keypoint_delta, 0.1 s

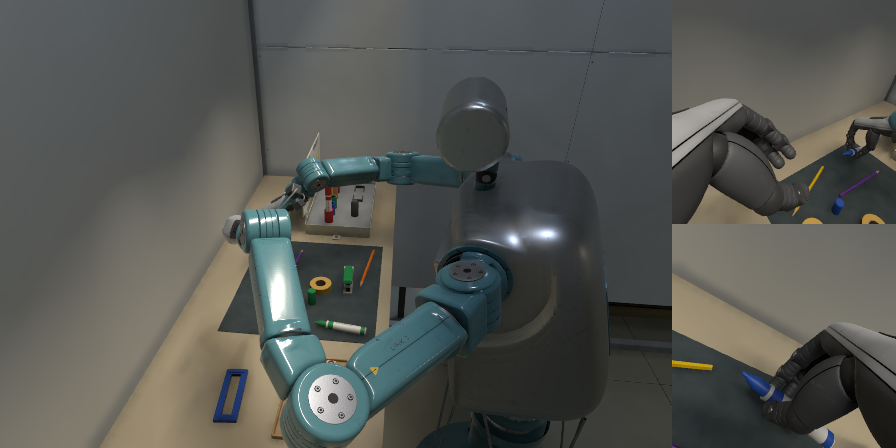R -175 704 1128, -5 99 -13, -94 0 34, 12, tips 15 31 124, 21 58 126, 4 59 125. L -148 508 815, 28 71 65, 92 0 -39, 29, tips 15 -25 124, 21 -69 126, 4 -69 125. Base. Camera 776, 0 50 87, 100 1 0

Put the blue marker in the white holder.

R519456533473491469497491462t502518494i499487495m500495498 L500500500t500500500m500501500 B500500500
